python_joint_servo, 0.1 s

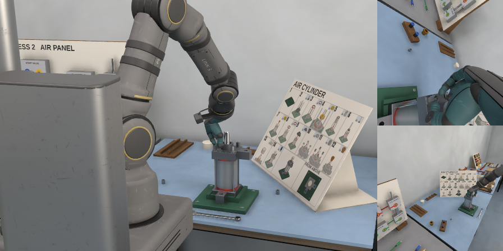R joints 30 17 13 120 57 26 -109, 483 -56 956, 11 -13 -99, 78 62 0, 8, tips 15 24 91, 15 54 92, 5 37 61. Torso joints 581. Base. Camera -850 -480 1414, 90 34 -27, 35 -94 -2
arm.servo_j([0.531, 0.292, 0.233, 2.093, 0.997, 0.455, -1.901])
arm.gripper.move(0.008)
arm.move_thumb(0.015, 0.024, 0.091)
arm.move_index(0.015, 0.054, 0.092)
arm.move_middle(0.005, 0.037, 0.061)
torso.move(0.581)
base.move(0.000, 0.000, 0.000)

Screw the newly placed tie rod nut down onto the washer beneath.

arm.servo_j([0.587, 0.471, 0.238, 1.857, 0.754, 0.864, -2.207])
arm.move_thumb(0.015, 0.025, 0.090)
arm.move_index(0.014, 0.055, 0.093)
arm.move_middle(0.005, 0.037, 0.062)
